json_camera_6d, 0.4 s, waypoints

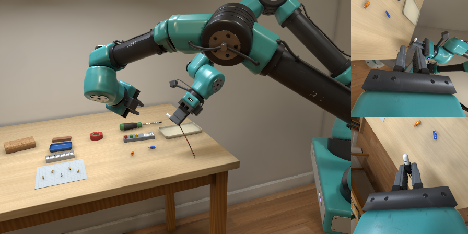R 3 10 1129, -64 76 4, 17 9 98, 13. L -130 -33 1021, 40 28 87, 48 -88 7, 20. Camera 535, -3 -94 -34
{"right": {"position": [0.003, 0.010, 1.129], "rotation": [-0.746, -0.639, 0.186, 0.168, 0.089, 0.982], "gripper": 0.013}, "left": {"position": [-0.130, -0.033, 1.021], "rotation": [-0.786, -0.388, 0.481, 0.475, -0.877, 0.069], "gripper": 0.020}}

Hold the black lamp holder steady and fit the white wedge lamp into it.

{"right": {"position": [0.001, 0.014, 1.137], "rotation": [-0.782, -0.609, 0.136, 0.164, 0.009, 0.986], "gripper": 0.000}, "left": {"position": [-0.138, -0.030, 1.014], "rotation": [-0.800, -0.382, 0.462, 0.490, -0.861, 0.136], "gripper": 0.020}}
